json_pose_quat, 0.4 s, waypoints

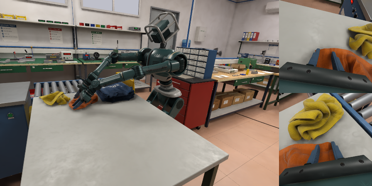R 709 -173 819, 62 -19 -76, -28 -96 2, 38. L 748 21 818, 72 -6 -69, -8 -100 1, 37. Base. Camera 871 1060 1274, -49 -81 -33, -86 50 6
{"right": {"position": [0.709, -0.173, 0.819], "rotation": [0.057, 0.930, -0.131, 0.340], "gripper": 0.038}, "left": {"position": [0.748, 0.021, 0.818], "rotation": [0.019, 0.918, -0.034, 0.395], "gripper": 0.037}, "base": [0.000, 0.000, 0.000]}

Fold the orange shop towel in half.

{"right": {"position": [0.710, -0.168, 0.813], "rotation": [0.058, 0.931, -0.130, 0.335], "gripper": 0.027}, "left": {"position": [0.747, 0.016, 0.814], "rotation": [0.017, 0.919, -0.035, 0.392], "gripper": 0.027}}
